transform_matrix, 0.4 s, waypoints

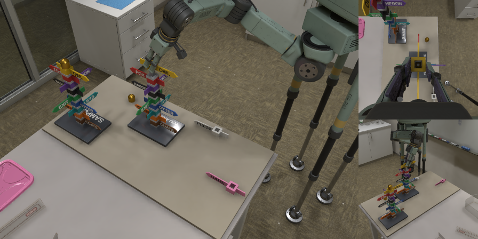R 801 -177 1102, 22 -38 -90, -86 -50 0, 33. Base. Camera 1128 726 1802, -30 -63 -72, -90 43 0
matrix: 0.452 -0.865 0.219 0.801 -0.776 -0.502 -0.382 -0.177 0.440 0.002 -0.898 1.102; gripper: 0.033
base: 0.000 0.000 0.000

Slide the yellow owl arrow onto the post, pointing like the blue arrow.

matrix: 0.453 -0.863 0.225 0.801 -0.774 -0.506 -0.381 -0.178 0.442 -0.002 -0.897 1.077; gripper: 0.024
